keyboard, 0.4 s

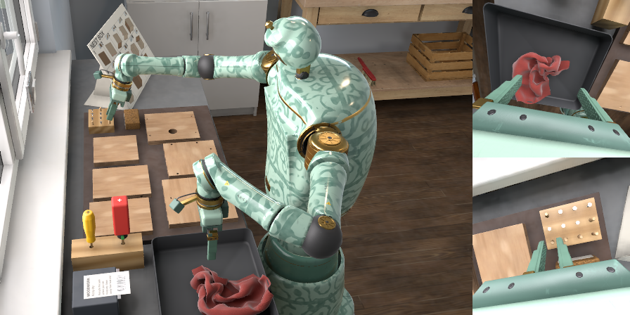R -391 1128 1746, -35 93 -8, -21 1 98, 22. L -12 1024 1036, 0 100 0, -19 0 98, 110. Base. Camera 1215, 3 59 80, 100 -6 0

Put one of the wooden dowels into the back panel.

R> f16 w1
